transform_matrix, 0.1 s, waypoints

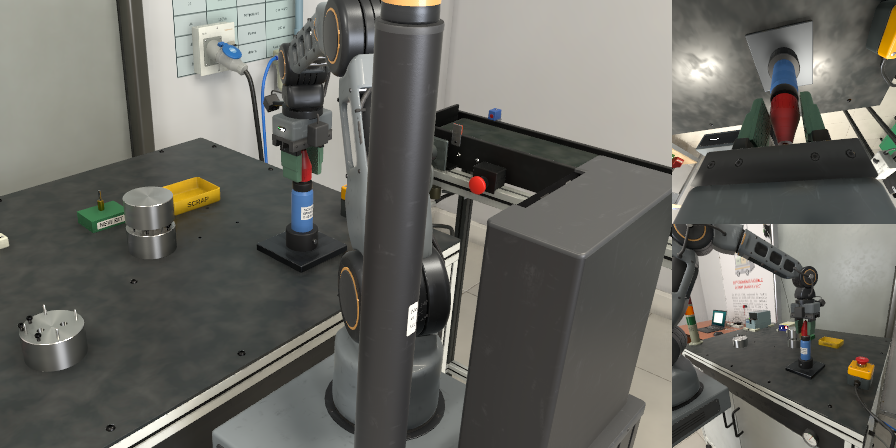R 450 -238 166, 1 -1 -100, -1 -100 1, 39. Base. Camera -399 625 660, 59 -67 -44, -74 -67 3
matrix: 1.000 -0.012 0.008 0.450 -0.011 -1.000 -0.010 -0.238 0.008 0.010 -1.000 0.166; gripper: 0.039
base: 0.000 0.000 0.000

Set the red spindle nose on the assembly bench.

matrix: 0.729 -0.684 0.010 0.450 -0.684 -0.729 -0.013 -0.238 0.016 0.002 -1.000 0.166
base: 0.001 0.000 0.000
